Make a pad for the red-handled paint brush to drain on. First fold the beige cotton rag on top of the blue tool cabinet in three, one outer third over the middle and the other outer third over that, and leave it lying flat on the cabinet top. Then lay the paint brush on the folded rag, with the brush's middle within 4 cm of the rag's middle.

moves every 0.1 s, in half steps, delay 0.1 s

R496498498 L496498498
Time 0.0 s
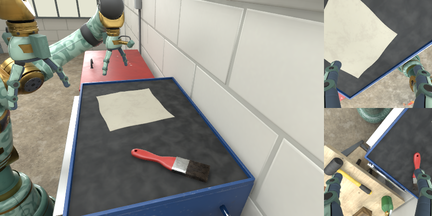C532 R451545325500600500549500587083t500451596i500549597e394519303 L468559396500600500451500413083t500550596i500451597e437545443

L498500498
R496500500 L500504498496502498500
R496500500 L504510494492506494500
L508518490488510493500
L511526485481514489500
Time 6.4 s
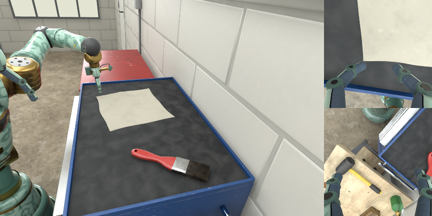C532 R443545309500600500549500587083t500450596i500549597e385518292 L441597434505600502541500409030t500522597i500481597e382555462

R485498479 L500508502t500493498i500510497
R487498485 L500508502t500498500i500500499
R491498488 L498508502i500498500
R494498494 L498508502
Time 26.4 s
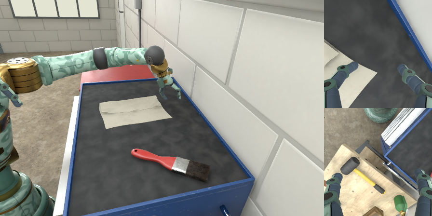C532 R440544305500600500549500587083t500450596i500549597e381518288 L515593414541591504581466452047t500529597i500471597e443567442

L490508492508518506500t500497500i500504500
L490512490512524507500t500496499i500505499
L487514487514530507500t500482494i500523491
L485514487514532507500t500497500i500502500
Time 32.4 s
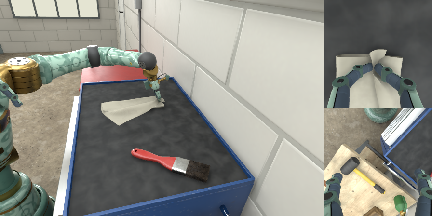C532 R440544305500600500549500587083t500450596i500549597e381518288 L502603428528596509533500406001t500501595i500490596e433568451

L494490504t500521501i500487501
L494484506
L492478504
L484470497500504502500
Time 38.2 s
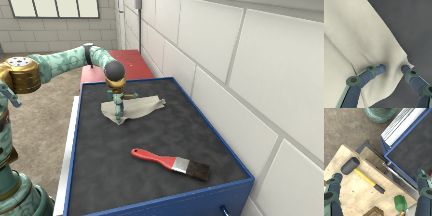C532 R440544305500600500549500587083t500450596i500549597e381518288 L469607400507600497491498400014t500532596i500507593e430567453

L498508504t500486498i500507496
Lt500488498
Li500507497
hold
Lt500487498
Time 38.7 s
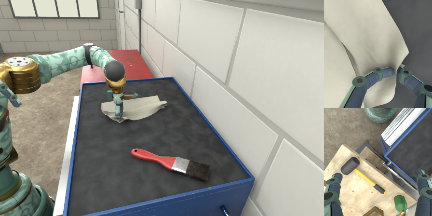C532 R440544305500600500549500587083t500450596i500549597e381518288 L469607401507600498490498400000t500523595i500514589e430567453

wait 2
L496500504
L494488506
L490472510t500486497i500506495
L485456515496500498500
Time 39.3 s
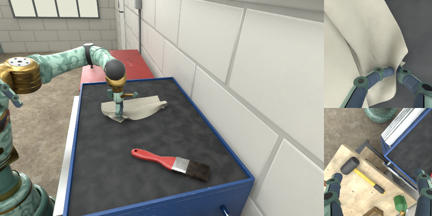C532 R440544305499600500549500587083t500450596i500549597e381518288 L469605402507600499490499400000t500523596i500514590e429567453

L479450525488500495500
L474454537480500491500
L468468544471500489500t500487496
L466484546467500490500e399500533
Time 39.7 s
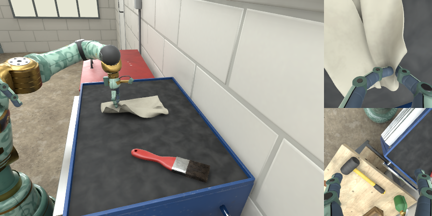C532 R440544305500600500549500587083t500450596i500549597e381518288 L464596408511599487490488401000t500522596i500513590e420565458

L468498546467500490500e399510525
L470510543469500489500e407514514
L474522537473498489500
L477528531478498491500
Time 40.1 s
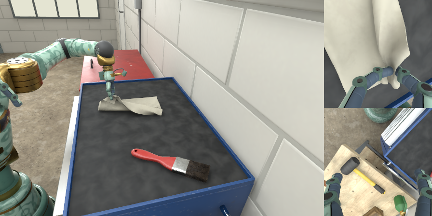C532 R440544305500600500549500587083t500450596i500549597e381518288 L458596417519592465489466407000t500522596i500513590e398566464

L483524521484500493500
L489516515488500495500
L492508506
hold
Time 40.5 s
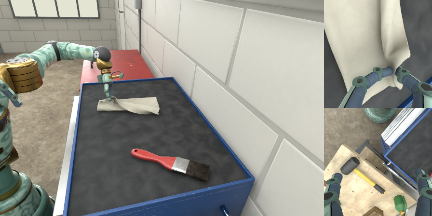C532 R440544305500600500549500587083t500450596i500549597e381518288 L456601421523586454487456411000t500522596i500513590e387569464

hold
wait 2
L494498504
L490498508
L487500515
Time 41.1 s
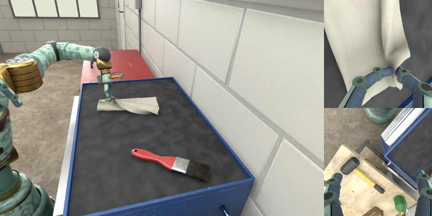C532 R440544305500600500549500587083t500450596i500549597e381518288 L455601422523586454487456411000t500522596i500513590e386569464

L485502517
L487504513
L490502508
L494500504
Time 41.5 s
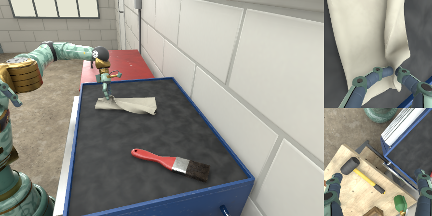C532 R440544305500600500549500587083t500450596i500549597e381518288 L453602425523586454487456411000t500522596i500513590e383569463

hold
hold
Li500507495
L496496502t500490498i500498501
L496494504t500497499i500479506
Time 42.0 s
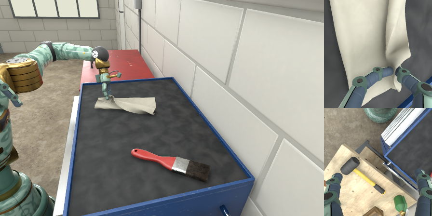C532 R440544305500600500549500587083t500450596i500549597e381518288 L452602426523586454487456411000t500522596i500513590e382569463

L496490504t500502500i500466506
L496484506t500505501i500466505
L498476506502500500500i500478502
L512466497506498502500i500490500
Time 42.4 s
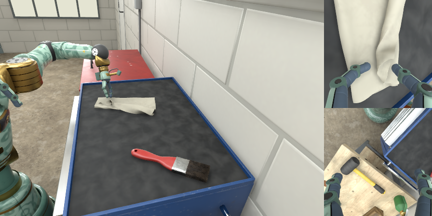C532 R440544305500600500549500587083t500450596i500549597e381518288 L452600427523586455487456411030t500523596i500482597e381569463

L529462483512496503500i500497500
L551464468520492505500e582478506
L566472455528488505500e610478499
L576482448532486504500e629482486
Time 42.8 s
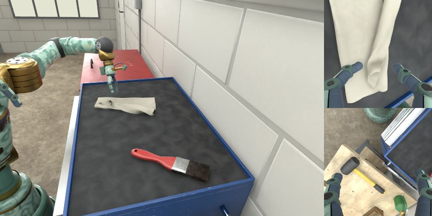C532 R440544305500600500549500587083t500450596i500549597e381518288 L461593423522591466493467406037t500524597i500476597e392565464

L577492444532486506500e635496474
L576496446530486507500e636512457
L572498449530488505500
L556498459524490503500
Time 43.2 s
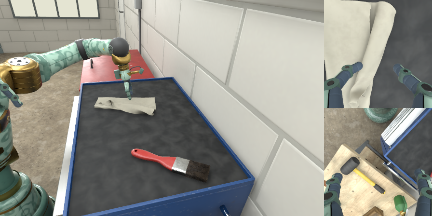C532 R440544305500600500549500587083t500450596i500549597e381518288 L478591412520598491503490401037t500524597i500476597e420564458

L535498472516494501500
L515496487508496502500
hold
hold
